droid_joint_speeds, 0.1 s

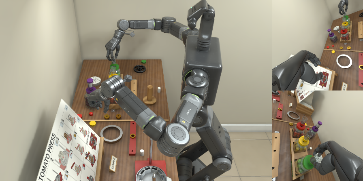R joints 72 59 -68 86 102 -65 -36, 516 -291 202, 0 0 -100, 54 84 0, 19, tips 13 31 122, 29 61 125, 7 69 126, -10 43 56, -22 42 51. L joints 89 79 -68 111 99 -73 -1, 419 330 333, 0 0 -100, -82 57 0, 26, tips 14 -26 124, 24 -67 125, 6 -67 125, -10 -40 66, -22 -39 60. Torso joints 387. Base. Camera 111 1220 1191, 13 -77 -63, -99 -17 0

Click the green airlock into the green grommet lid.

[-0.05, 0.01, 0.00, 0.00, 0.00, 0.04, -0.03, 0.96, 0.000, 0.000, 0.000, 0.000, 0.000, 0.000, 0.000, 0.000, 0.000, 0.000, 0.000, 0.000, 0.000, 0.000, 0.000, 0.00, 0.00, 0.00, -0.01, 0.00, 0.00, 0.00, 0.73, 0.000, 0.000, 0.000, 0.000, 0.000, 0.000, 0.000, 0.000, 0.000, 0.000, 0.000, 0.000, 0.000, 0.000, 0.000, 0.000, 0.000, 0.000, 0.00]
